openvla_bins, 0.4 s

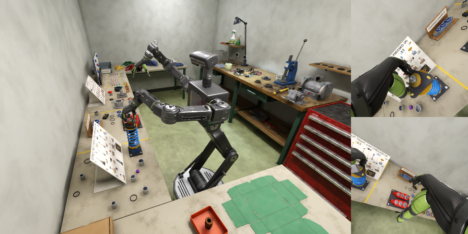R -267 -318 1319, 0 86 52, -99 8 -13, 96, tips 15 -13 123, 24 106 124, 6 106 125, -10 41 66, -22 39 60. L -323 18 1200, 0 86 51, 99 -5 9, 37, tips 2 -24 122, 24 -76 125, 6 -76 125, -10 -41 66, -21 -39 60. Base. Camera 929, 0 -86 -51

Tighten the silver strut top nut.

127 127 130 128 128 128 255 128 128 128 128 128 128 128 128 128 128 128 128 128 128 128 128 127 130 128 128 128 115 138 131 129 128 128 128 128 128 128 128 128 128 128 128 128 128 128 128
